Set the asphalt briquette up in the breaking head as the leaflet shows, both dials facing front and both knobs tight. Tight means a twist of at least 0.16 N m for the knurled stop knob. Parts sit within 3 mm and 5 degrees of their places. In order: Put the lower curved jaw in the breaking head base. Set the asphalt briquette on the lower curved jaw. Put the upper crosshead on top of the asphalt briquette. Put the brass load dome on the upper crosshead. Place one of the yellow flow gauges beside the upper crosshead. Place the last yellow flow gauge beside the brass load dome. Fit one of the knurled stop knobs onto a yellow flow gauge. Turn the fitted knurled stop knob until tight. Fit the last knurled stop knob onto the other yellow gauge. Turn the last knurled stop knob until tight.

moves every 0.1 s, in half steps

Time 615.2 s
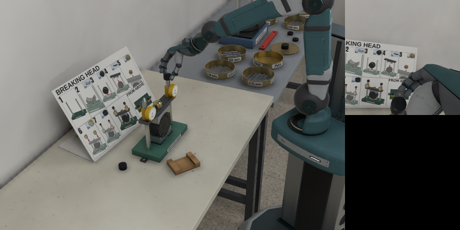C534 R484687603456586472446500584047t515516624i521578625m504578625e600610564

R500446500t500505499i500497500m500499500
R500452500t500501500i500500501m499500500
R500470500t500505500i500497500m500498500
Rt500499500i500500501m500499500
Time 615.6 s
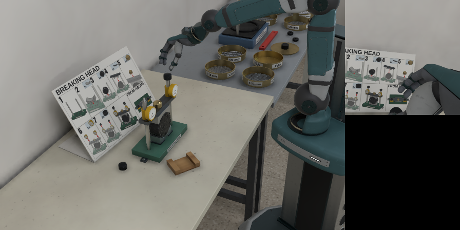C534 R484678603456586472446500584042t515520624i521576625m504577625e603610562

Ri500499500
Ri500501500
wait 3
R499500498
hold
R500500500
hold
hold
B503500503
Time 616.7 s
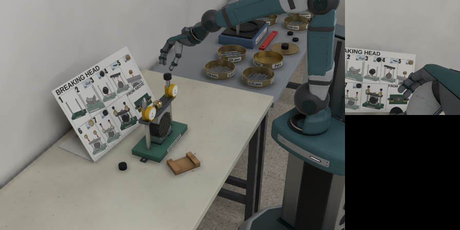C534 R484678603456586472446500584044t515518624i521576625m504576625e603610562

B513500513
B526501527
R496502495 B539501541
B549502550
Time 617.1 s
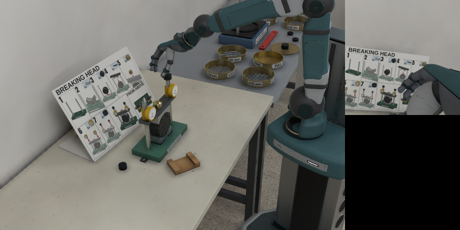C534 R475678587458585469440500580044t515518624i521576625m504576625e596610554

R499500498 B556503557
R499500496 B560504561
B560503560
B556503555
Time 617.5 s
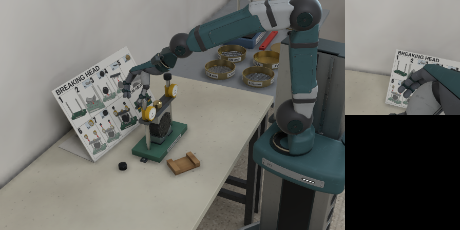C534 R458678548464586463428500569044t515518624i521576625m504576625e581610533

B550503550
B541502540
B529501526
R501498504 B514501513
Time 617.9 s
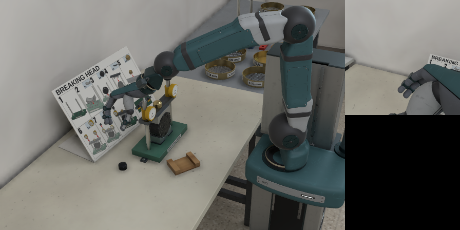C534 R447679509470586458419500558044t515518624i521576625m504576625e573610516

R502498506
hold
hold
hold
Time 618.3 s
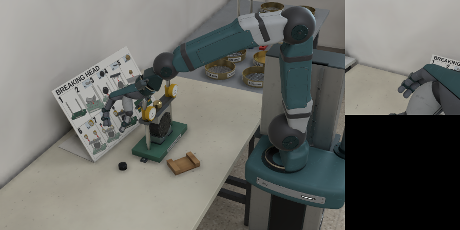C534 R447678509470586458418500558044t515518624i521576625m504576625e573610515

hold
R499504503 B500500500
R498522511505498496500
R494542525511496494500
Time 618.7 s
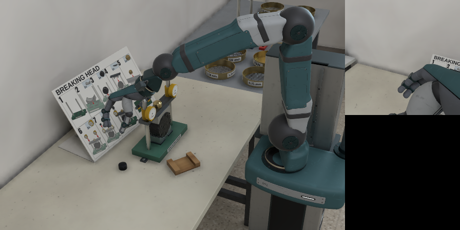C534 R447680510471587459418500557044t515518624i521576625m504576625e572610515

R491562539514494491500
R490578548517492488500
R488584551519490489500
R489584553519488489500
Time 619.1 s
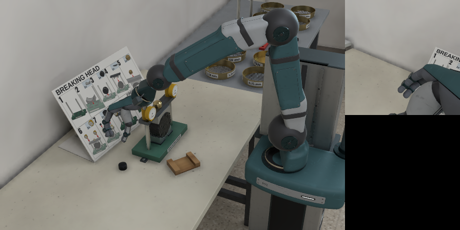C534 R445697519481593468415500552044t515518624i521576625m504576625e561611517

R490584555519488489500
R488584555520486491500
R490586555520484491500
R490586555520484491500
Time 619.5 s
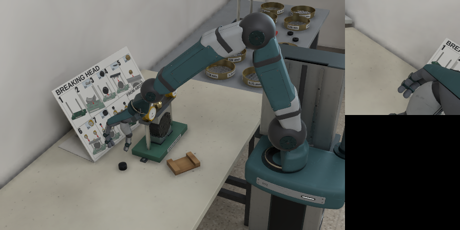C534 R443716531491598481409500542044t515518624i521576625m504576625e547615520

R490586555521482493500
R491584552521482493500
R491574548520482495500
R493560541516486497500
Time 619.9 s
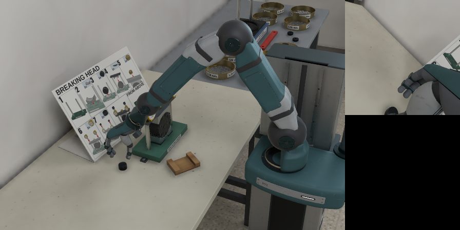C534 R441734542499600495404500529044t515518624i521576625m504576625e534622525

R497538527510492499500
R500518513504496501500
R501506504502498499500
hold
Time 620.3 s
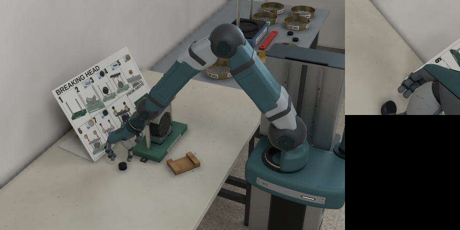C534 R441739546500600500403500525044t515518624i521576625m504576625e530624527

hold
hold
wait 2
R501498502
hold
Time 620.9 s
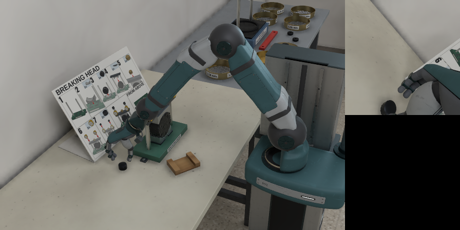C534 R441739546500600500403500525044t515518624i521576625m504576625e530624527

hold
hold
R498522501501500502500
R498544501t500504500i500495500m500495500
R500546500
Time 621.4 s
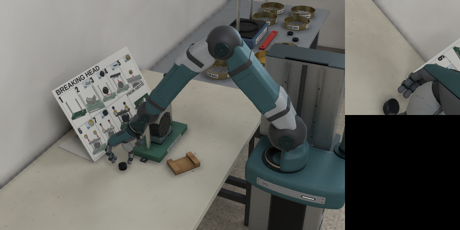C534 R441744546500600500403500525042t515518624i521575625m504575625e527626528

R500534500t500504500i500495500m500495500
R500518500t500504500i500495500m500495500
Ri500495500m500495500
Rt500503500i500495500m500495500
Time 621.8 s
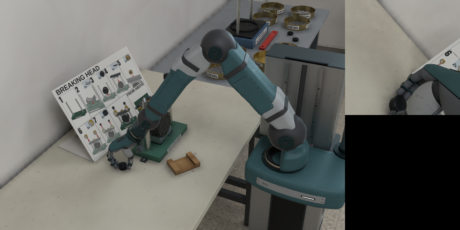C534 R440749546500600500403500525030t515523624i521569626m504568625e524629529

Rt500503500i500494500m500495500
Rt500503500i500494500m500495500
Rt500499500i500494500m500495500
Rt500503499i500498499m500500499
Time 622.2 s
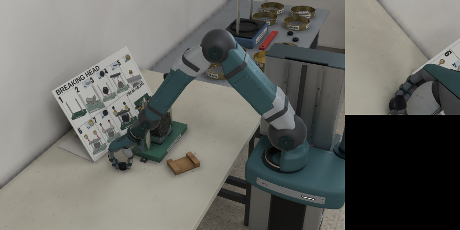C534 R441749546500600500403499525025t515524624i521564626m504563626e524629529

Rt501510498i500496498m500499499
R500496500t501517496i499494497m500498498
R500476500i499492498
R500450500i499490497m500495498
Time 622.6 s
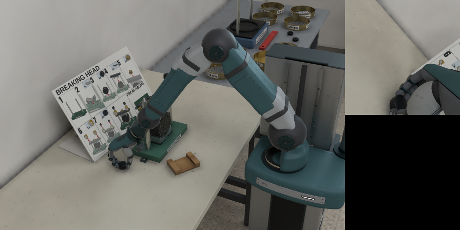C534 R441747546500600500403500525023t515526624i521564625m504564625e526628528

R502426499
R500410500
R500400500
R503396501
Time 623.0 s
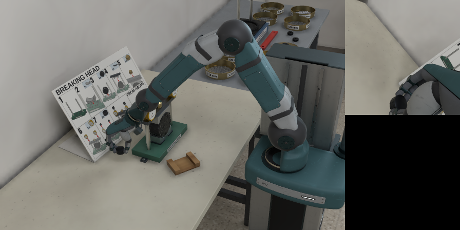C534 R441728546499600500403499525023t515526624i521564625m504564625e536620525

R509392507500502500500
R518394515500504500500
R528400524499506498500
R539404533499510498500
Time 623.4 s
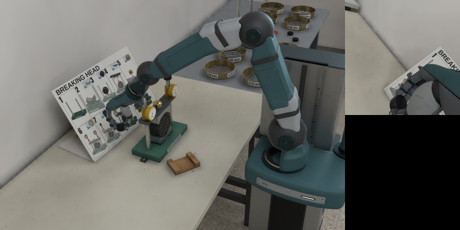C534 R445705549499600500404499528023t515526624i521564625m504564625e550614523

R550412540500512500500
R557418546500512500500
R558422550499514498500
R556432550499514498500
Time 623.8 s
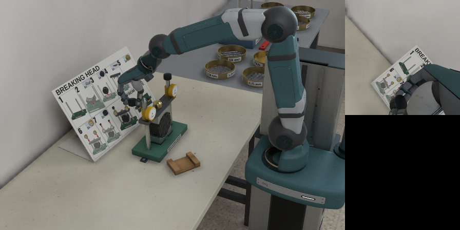C534 R456686558499600500407499537023t515526624i521564625m504564625e564611520

R547474543500512500500
R534514530500508500500
R517522517
R505512509
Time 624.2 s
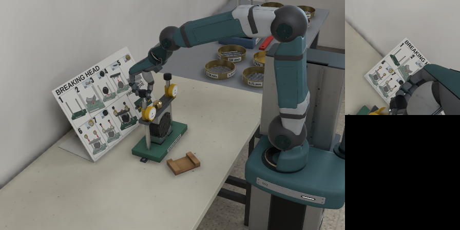C534 R464685564499600500410499543023t515526624i521564625m504564625e569610518

R503506503499500498500
R501502502
R501500502500500500500
hold
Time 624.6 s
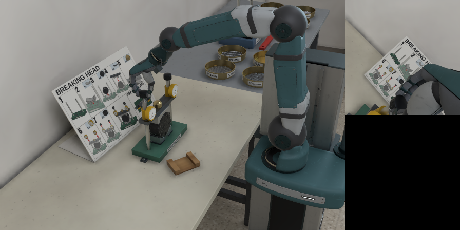C534 R464685565500600500410500543023t515526624i521564625m504564625e569610519

hold
R498502501
R498506501499502503500
R500510500
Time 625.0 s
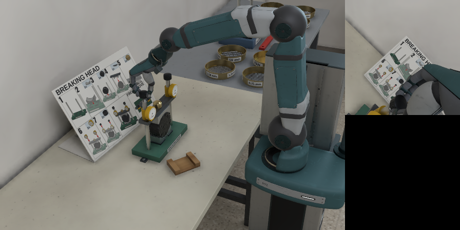C534 R464686565499600500410499544023t515526624i521564625m504564625e569610519

R502512499
R500514500
R500514500
R500510500
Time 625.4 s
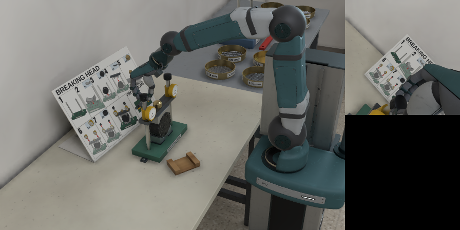C534 R464689565499600500410499544022t515526624i521563625m504564625e568610519

R500504500
R500504500
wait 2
Rt501507499i500495499m500498500
Rt500499500i500499500m500499500
Rt500498500i500502500m500502500
Rt500496500i500504500m500504500
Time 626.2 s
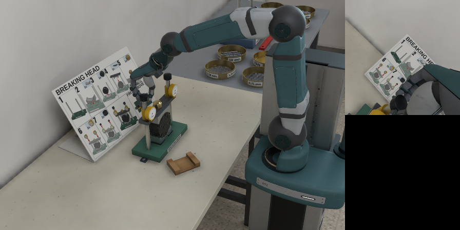C534 R464689565499600500410499544026t515524624i521565625m503565625e568610519

Rt500493500i500510500m500510500
Ri500510500m500509500
Rt500498500i500506500
hold
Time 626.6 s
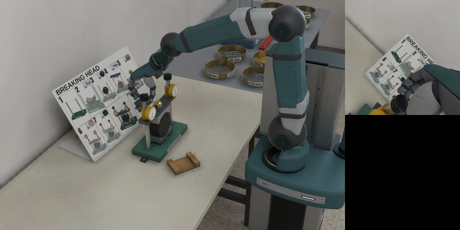C534 R464689565499600500410499544041t515519624i521575625m503574625e568610519

R498500501499500496500m501500500
R497502503497500491500
R496504506493500486500
R496506506491500480500
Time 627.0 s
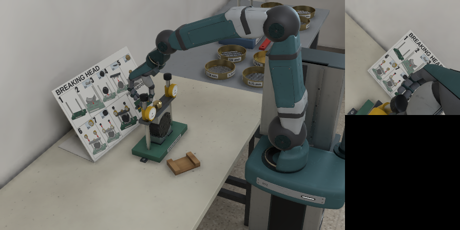C534 R464690565507600496411508544040t515520624i521575625m504574625e565611521

R496506506490500478500
R496504506492500484500
R487502500496498489500
R473500489498494494500
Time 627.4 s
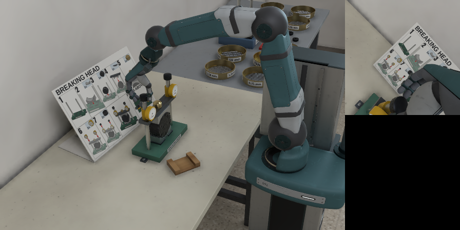C534 R462691566519598491412521542042t514518624i521575625m504574625e558612524

R462500488500494500500t501500500
R461500497501496502500t502504500
R465500510t501508500
R475500524500502500500t499511500
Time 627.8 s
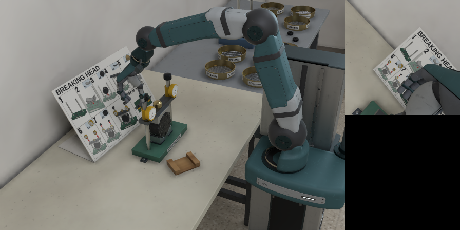C534 R455691566519598492411521540046t521514625i521575625m504574625e552614526

R488500532500506500500t495512499
R502500535500506500500t491509499
R519502529500506500500t489503499
R529502517501506502500t491497500
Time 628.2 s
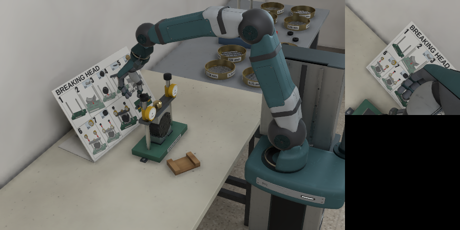C534 R456691573519598490413521545032t514528623i521575625m504574625e550615528

R532500501t495495501
R532500489t498493501
R524502479500498500500t501491501
R513500470500494500500t503491501
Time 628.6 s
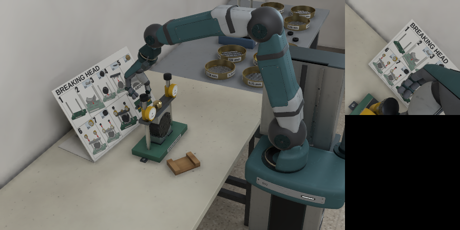C534 R462691570518598491413520545038t507522624i521575625m504574625e555613526

R497500467500492500500t506492501
R482500468500492500500t508496501
R472500480t509500501
R466500495500498500500t508505500
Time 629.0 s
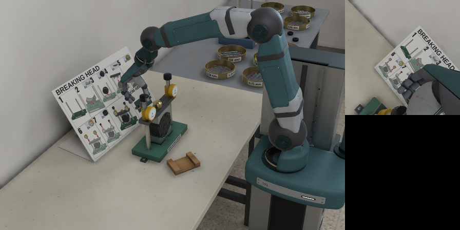C534 R458691564519598492411520540050t515510625i521575625m504574625e555613525

R467500509t506508500
R474500522500502500500t502511499
R486500533500506500500t498512499
R502500535500506500500t495509499
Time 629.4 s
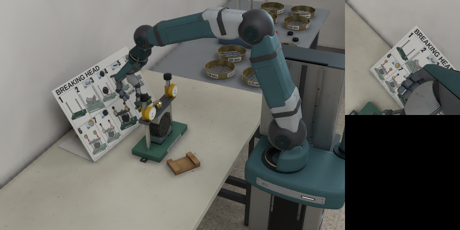C534 R454691569519598491412521543039t526520624i521575625m504574625e550615527

R517502530501506502500t493507500
R528502520501506502500t490501500
R535502503t489496501
R534502488t490491501
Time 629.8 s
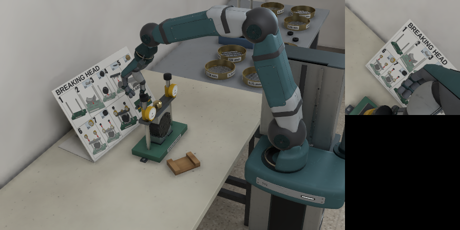C534 R459691573518598490414520546028t513531622i521575625m504574625e552614528

R527502475500496500500t494487502
R514502467500494500500t499486502
R499502466500494500500t504488501
R483500470500492500500t508493501
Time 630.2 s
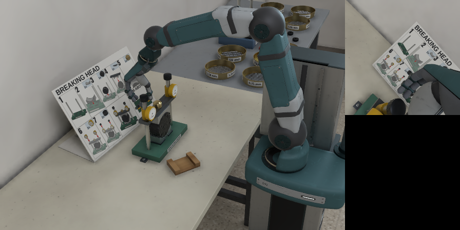C534 R461691566518598491412520542045t507514624i521575625m504574625e556613525

R472498480500494500500t509498501
R466500493t509503500
R467500509t507508500
R475500524500502500500t503511499
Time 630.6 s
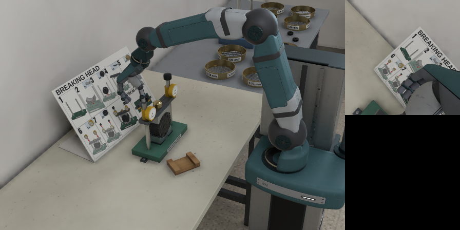C534 R455691566519598491411521541050t522509625i521575625m504574625e552614526

R486500533500504500500t499512499
R502500535501506502500t495512499
R517500530501506502500t490509500
R529502522500504500500t487504500
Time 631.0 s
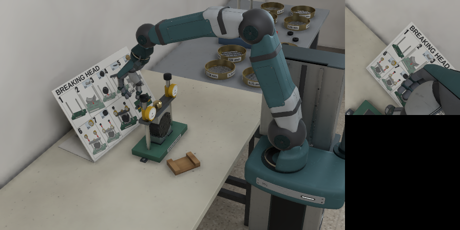C534 R456691572518598490413520545031t522528623i521575625m504574625e550615528

R534504505500502500500t488497501
R534502488t490492501
R527502474500498500500t495489502
R513502466500494500500t499489502
